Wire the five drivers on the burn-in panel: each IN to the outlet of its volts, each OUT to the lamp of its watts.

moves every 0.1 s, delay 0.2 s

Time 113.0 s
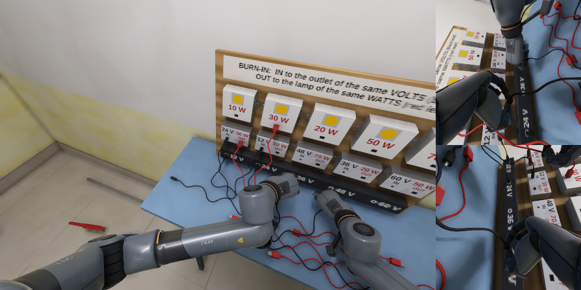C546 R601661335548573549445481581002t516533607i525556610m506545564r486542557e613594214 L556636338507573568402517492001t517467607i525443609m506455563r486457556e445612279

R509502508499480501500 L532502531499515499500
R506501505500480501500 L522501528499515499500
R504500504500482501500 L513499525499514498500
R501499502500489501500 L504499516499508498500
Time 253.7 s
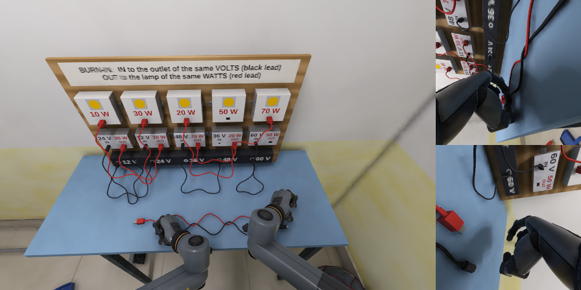C546 R566663329570571504515480597014t517525607i526568609m506544575r487540567e589618238 L449677312429571496525519405000t517466607i525442608m506456568r487459560e421621238

L500479500
L500489500m500499499r500499499
hold
Lt501497499
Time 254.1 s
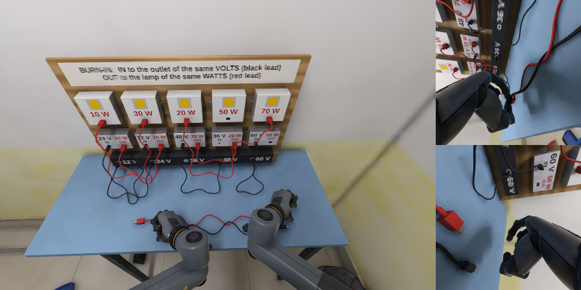C546 R566663329570571504515480597014t517525607i526568609m506544575r487540567e589618238 L449670312429571496524519405002t517467607i525442609m506456565r487458558e419620238

Lr500500501
hold
L500500501
L499501502
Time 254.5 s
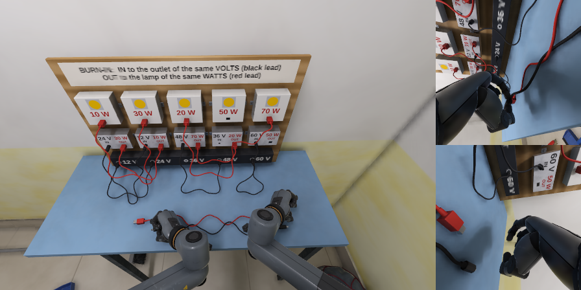C546 R566663329570571504515480597014t517525607i526568609m506544575r487540567e589618238 L449670312429570496525519405002t517467607i525442609m506455565r487458559e419620238

hold
hold
hold
L502493513500502500500
L504487528500504500500
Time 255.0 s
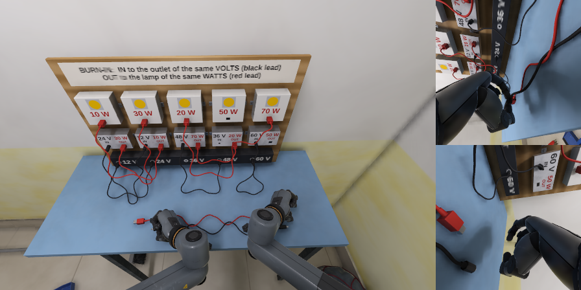C546 R566663329570571504515480597014t517525607i526568609m506544575r487540567e589618238 L448670313429570496525519405002t517467607i525442609m506455565r487458559e419620238

L505492537500507499500
L505503538500510499500
L505515535500511500500i500503498
L504523528500511500500t501496499i500504498r500500499
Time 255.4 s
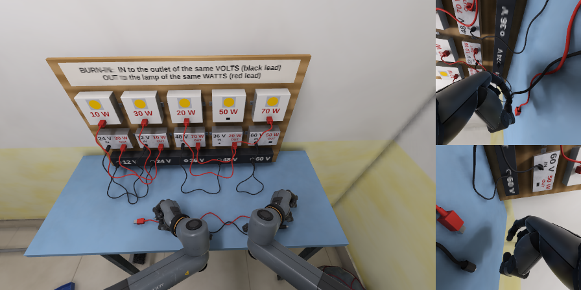C546 R566663329570571504515480597014t517525607i526568609m506544575r487540567e588618238 L450667325429571501517519403002t517467607i525442609m506455565r487458559e420620246

L503525517500509499500t501495498i500505497m500500499r500499498e499497512
L502523506500506499500
L499516497t501494498i499506497
L498508491501500499500t501495498m500500499
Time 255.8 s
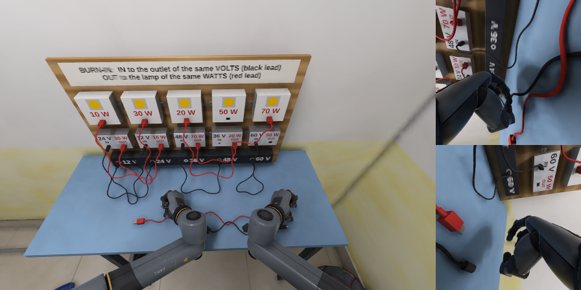C546 R566664329570571504515480597014t517525607i526568609m506544575r487540567e589618238 L452676336430571510504518402002t517467607i525442609m506455565r486458557e421619251

L496503485500496500500
L495503478500494500500t501495498
L495503476500493500500t501494498i499507497
L495503476499493500500t502493497
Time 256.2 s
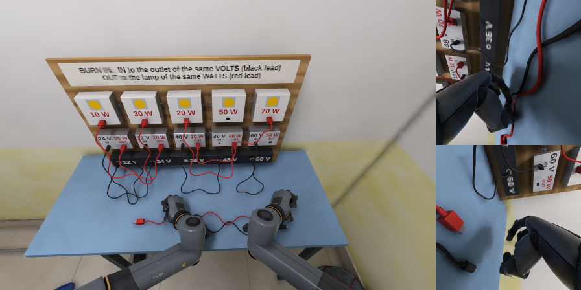C546 R566664329570571504515480597014t517525607i526568609m506544575r487540567e588618238 L450679332430571509506519402001t517466607i525442609m506455564r486457557e420620248

L496502477499494500500
L497502480499495500500
L497503488t502493498
L498503495499498501500
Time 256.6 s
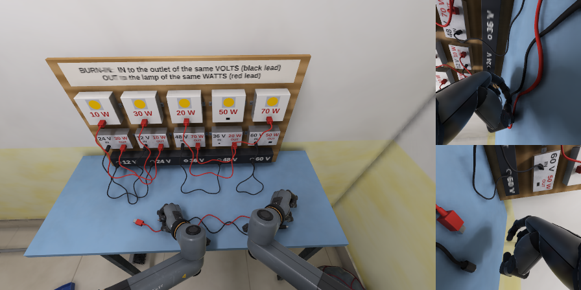C546 R566664329570571504515480597014t517525607i526568609m506544575r487540567e588618238 L449679322430571503515519403001t517466607i525442609m506455564r486457557e420621242

hold
hold
Rt500499500 L499502500500500500500
L499501501t502497498i500504497m500500502r500501502
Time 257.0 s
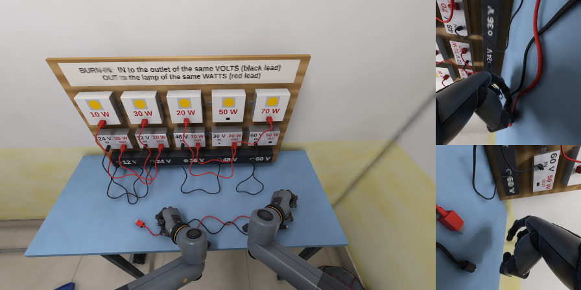C546 R566664329570571504515480597014t517525607i526568609m506544575r487540567e588618238 L449679320429571502517519403001t517466607i525442609m506455564r486457557e421621242

Lt501504500i500496499m500501507r500501505
L499500501t501509501i501491500m500500508r500503507
L500498501t500510502i501490501r500502507
L500495500t500510502m500500505r500501505
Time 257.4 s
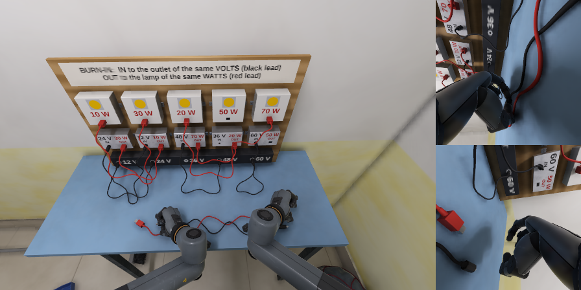C546 R566664329570571504515480597015t517525607i526568609m506544575r487540567e589618238 L449679321429571502517519403005t517468607i525438608m506456570r487459562e421621242

L500490499t500507501e494498501
L500484499t500503500
L500480500t500499499
R499500500 L498479501500501500500i500501500
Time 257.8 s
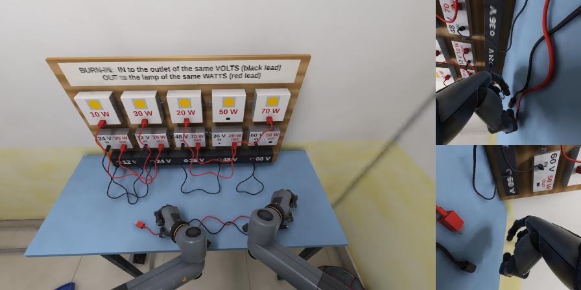C546 R566663329570571504515480597015t517525607i526568609m506544575r487540567e589618238 L449675321430571502517519403018t517478608i526431609m506456574r487460566e419620242

R493498497 L492480501500507500500t500498500
R484496495 L484484500500513500500
R471500496 L473491499500515500500t500499500
R461506498e475508513 L465496500500515500500
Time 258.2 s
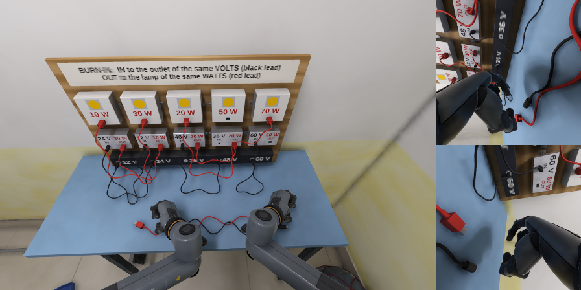C546 R562663328570571504515480597015t517525607i526568609m506544575r487540567e586619238 L445666321430571509507519402016t517476608i526432609m506456575r487460566e410616239

R461510500e474508514 L465500500500515500500
R466510502e474506512 L470503501501515500500
R473509501e478505509 L477506500501516500500
R481507500e484503507 L484507499500515500500
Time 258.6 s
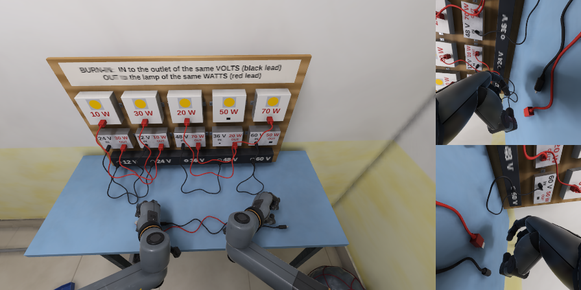C546 R547666328571571504515480597015t517525607i526568609m506544575r487540567e576622243 L432666322434571524485519403015t517475608i526432609m506456575r487460566e394604235

R491505500 L491505499500509500500
hold
hold
R501500500
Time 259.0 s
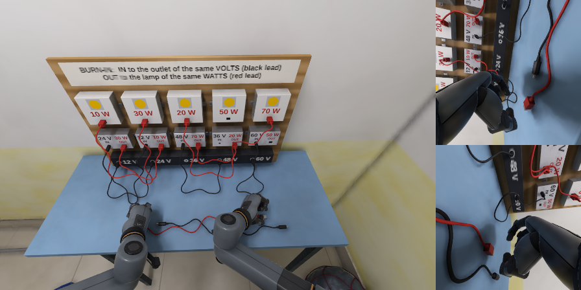C546 R542668328571571504515480597015t517525607i526568609m506544575r487540567e572623245 L427668322438571534471520406015t517475608i526432609m506456575r487460566e388596234

hold
hold
R500513498 L502513497499496500500
R501525497499501500500 L503524495499492501500e516519503
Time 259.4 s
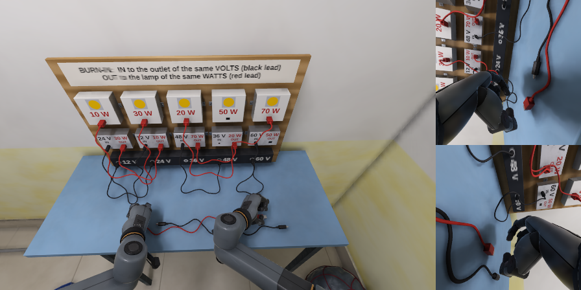C546 R542668328570571504515480597015t517525607i526568609m506544575r487540567e572623245 L427668322438571534471520406015t517476608i526432609m506456575r487460566e387596234

R502525498 L503524496500494501500
R500518500 L502518499
R500513500 L500513500
R499509500 L499509500
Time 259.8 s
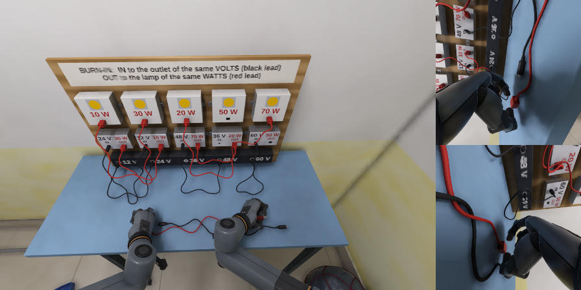C546 R542678327571571502516481597015t517525607i526568609m506544575r487540567e569623245 L428677320435570529478519404015t517475608i526432609m506456575r487460566e393603234

R500505499 L500505499
R501504499
hold
Rt503499501 Lt502501501
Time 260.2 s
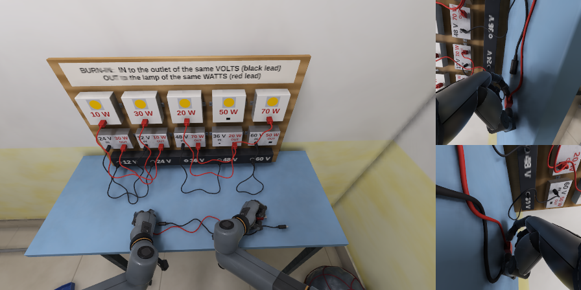C546 R542679328570571502516481597014t515525607i526568609m506544575r487540567e569623246 L428679321435570529478519404014t516475607i526432609m506456575r487460566e394604235

Rt503502501i500497500 Lt502499501i500503500
Rt502504501i499495500 Lt501496501i499505500
hold
Rt502504500i500495500 Li499505500
Ri500495500 Lt501497500i499505500
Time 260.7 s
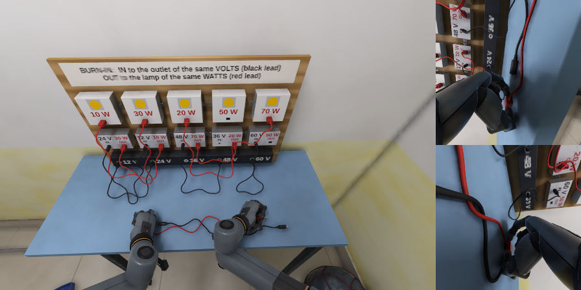C546 R542679328570571502516481597012t515526608i526565609m506544575r487540567e569623246 L428679321435570529478519404011t516473608i526435609m506456575r487460566e394604235

Ri499495500 Li499505500
Rt502504499i500495500 Lt501498500i500505500
Ri500495500 Lt501502500i500501500
Rt502504500i500495500 L499503499t501499498i500503498m500500499r500500499
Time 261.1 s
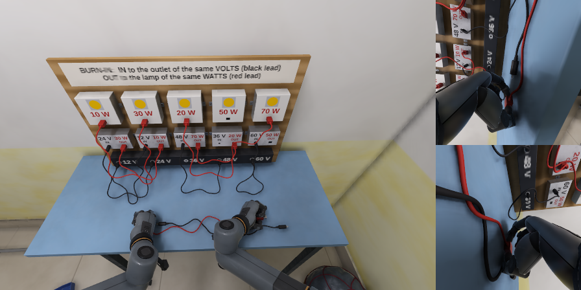C546 R542679328570571503515481597008t515528608i525561609m506544575r487540567e569623246 L428679321435570529478520404006t517470608i525438609m506456575r487460566e394604235

Rt502502499i500498499m500500499r500501499 Lt501496498i500506497m500500497r500500497
Rt502505498i499495498m500500497r500500497 Lt501494497i499507496
Rt502508496i499492496 Lm500500497r500500497
Rm500500497r500500497 Lt501494498i499507497m500500497r500500497
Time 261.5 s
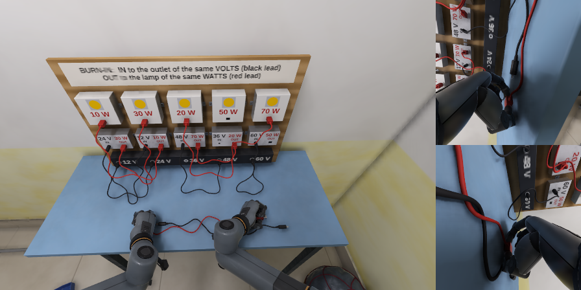C546 R542679328570571503515481597006t516529608i525559609m506544575r487540566e569623246 L428679321435570529479519404005t517470607i525440608m506456573r487460565e394604235

R501502499m500500497r500500497 L500501499m500500497r500500497
R501500499m500500497r500500497 L500499499m500500497r500500497
R501495499m500500497r500500497 L500494499t501493498m500500497r500500497
R501488499500500500500m500500497r500500497 L500487500t501494499i500506498m500500497
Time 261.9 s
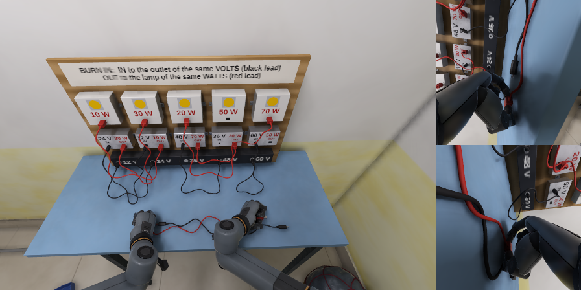C546 R542679328570571503515481597005t516530607i525559609m506544570r487540562e569623245 L428679321435570529478519404005t517469607i525440608m506456569r487460561e394604235

R500480500t502505499i500494498m500500497 L500479500t501497500i500504499m500500497r500499498
R500476500t502503499i500496498m500500497r500501498 L500475500i500503499m500499498
R500483500 L500483500r500498500
Rr500502499
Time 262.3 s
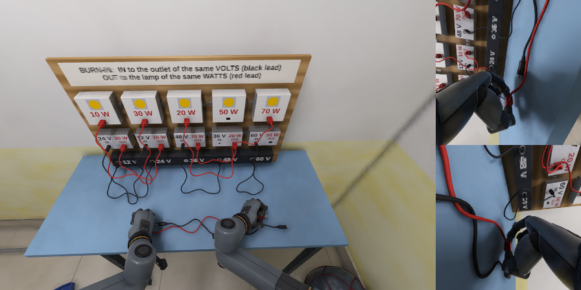C546 R542673328570571503515481597005t516530607i525559609m506544567r487540559e571623244 L428673320435571529478519404005t517469607i525440609m506456565r487459558e391601233

Rr500501500 Lt500497499m500500501
hold
R500500500
R500499499 L501497500
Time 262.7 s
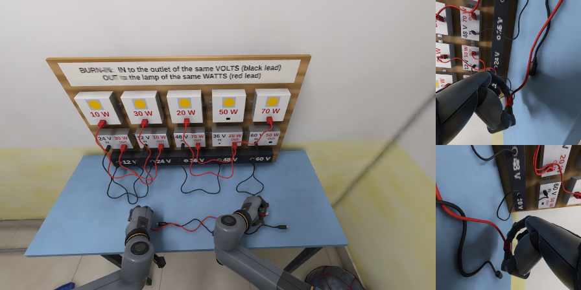C546 R542670327570571503515481597005t517530607i525559609m506544565r487542558e571623244 L428670320435570528478519404005t517470608i525440609m506455565r487458558e391600233

R500494495500501500500 L503483503500502500500e493493503
R500490489500502500500 L506469507e491490505
R500491481500504500500 L508468517500497500500e501502511
R500495473500506500500 L510476526500490500500i500504498e515517518
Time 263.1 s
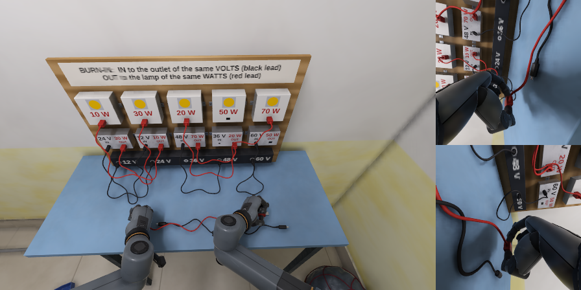C546 R542668326570571502516481597005t517530607i525559609m506544565r487542558e572623242 L429665321436570530477519405005t516470607i525440609m506455566r487458558e388598234

R501501470500507500500t501504499 L510491532500487500500
R501508471500507499500t501505499i500495498 L510506534500486500500
R501514478500505499500t501504499i500496498m500501499r500501499e490503481 L507523527500488500500
R501518485499503500500e490502485 L504534518500491500500t501496499m500500499
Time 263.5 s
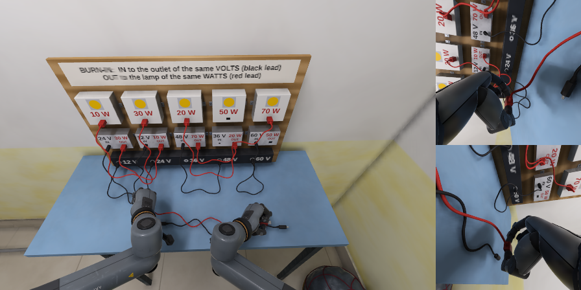C546 R542667315570571496525481595005t517530607i525559609m506544565r487542558e571624235 L432658333432571520491519402005t516470607i525440609m506455566r487458558e398607244

R501520492499502500500 L501539508500495500500t501495498i500505497r500500499
R500518497m500500501r500499501 L500536502i499506497m500500498
R500515499 L500528500t501494498
R500511500 L500519500t501493497i499507496r500500499
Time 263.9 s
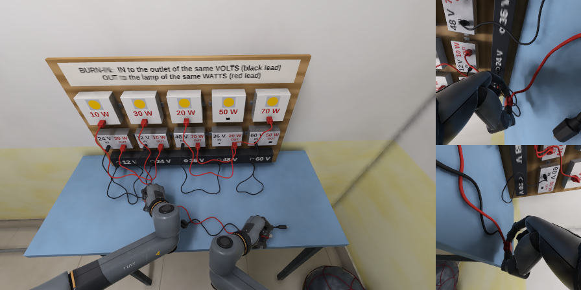C546 R542675309570571493529481594006t517530607i525559609m506545564r486543557e568625231 L434672339430570512502518402005t516469607i525440609m506455565r487458558e408614249

R500506501 L500510499500500500500t501494498i499506497
Lt501497499i500504498
Lt501498499i500503498m500500501
Lr500500501
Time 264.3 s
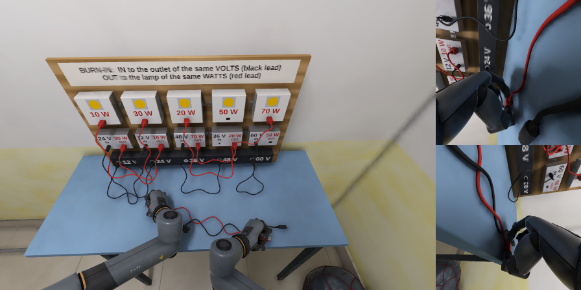C546 R542679309570571493529481594006t517530607i525559609m506545565r487542558e567625232 L434679339430570512502519402005t516469607i525440609m506455564r486458557e410615249

Rt500503499i500497499 Li500503499
R500501499t500501500i500499500 L500500500t500499500i500501500
Rt500499500i500501500 L500501500t499500500i500499500m500500499r500500499
R500501500t500498500i500501500 Lt500501500i500499500r500500499
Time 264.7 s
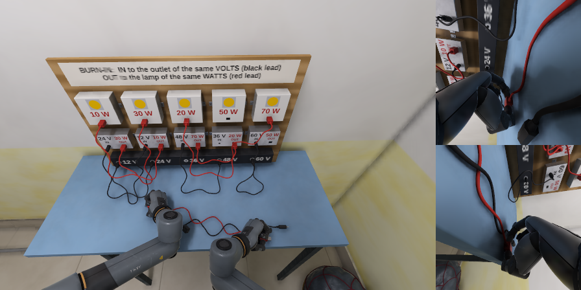C546 R542679309570571493529481594006t516530607i525559609m506545565r487542558e567625232 L434679339430570512502519402006t516470607i525440609m506455564r487458558e410615249

Rt500498500i500502500 Lt500502500i500498500
R500498500t500497500i500503500 L500498501t500503500i500497500
R500495500t501494500i501508500m500500501r500500501 L500495501t500506501i500493500m500500502r500501502
R500489501t501497500m500499505r500499504 L500488500t501504500m500501506r500501505
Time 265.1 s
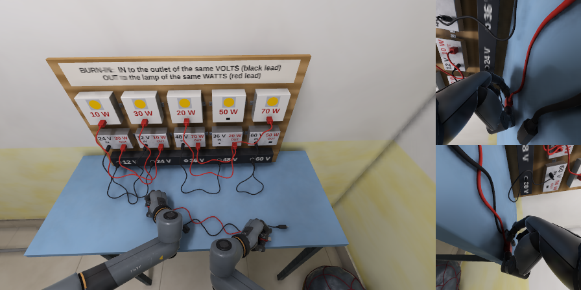C546 R542679309570571493529481594009t516527608i525560609m506545565r487542558e567625232 L434679339430570512502519402008t516472607i525439609m506455564r486458557e410615250

R500483500t501500500m500500506r500499505 L500483499t501501500m500500506r500502506e492495500
R500479499m500500506r500499505 L500480500t501499500m500500506r500501506
R501479500t500501500m500500505r500499504 L501479499m500500506r500501505
R507482504500498500500r500500503 L506481493500497500500
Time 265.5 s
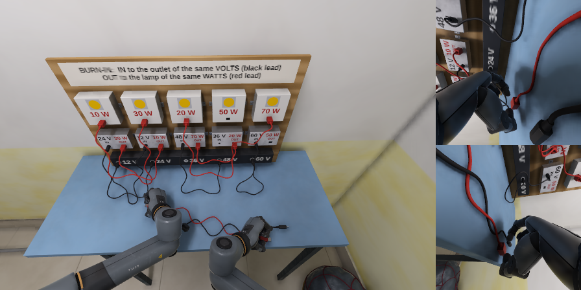C546 R542673309570571493529481594015t517524608i526568609m506544571r487541563e568624231 L434673339430570512502519402015t517476608i526432609m506456569r487459562e407613249

R514486508500495499500r500500502 L512486486500493500500r500500502
R523491512500495499500 L519492479500492500500
R529496515501495500500 L523496474500492501500
R529499515501494500500 L523499473500492501500
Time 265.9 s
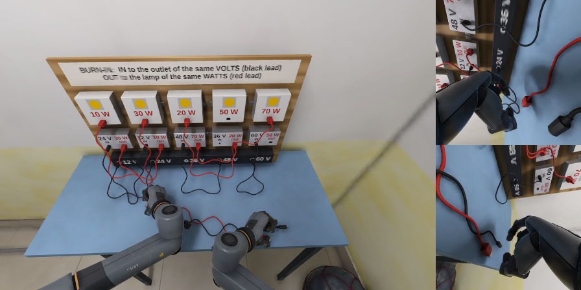C546 R546666311571571496524481595015t517525608i526568609m506544575r487540566e575623230 L437666335430571508508519402014t517475608i526432609m506456574r487460566e410615247

R525502513500495500500e523493502 L520502476500493500500
R518505510500495500500 L515505482500493500500
R512506507500495500500 L510507488500492500500
R506504503 L505505494
